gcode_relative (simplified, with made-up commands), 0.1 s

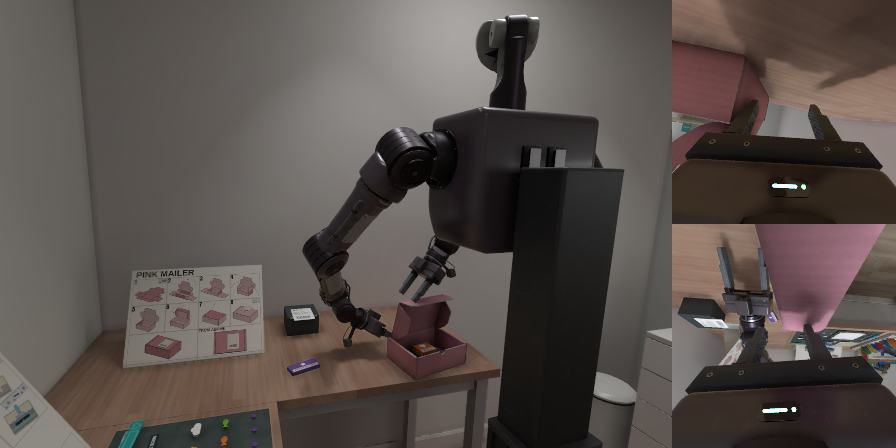R 368 30 224, -4 64 -77, -99 -14 -7, 55. L 453 48 46, 5 -83 -55, 98 14 -13, 72. Base. Camera -560 563 602, 94 -29 -15, -29 -96 2

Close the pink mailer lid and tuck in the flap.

T1 G91 G1 X-9.5 Y-1.4 Z-11.8 A0.2 B-1.4 C0.0 S55.2
T2 G91 G1 X-0.3 Y-0.3 Z0.2 A0.0 B0.0 C0.0 S72.2
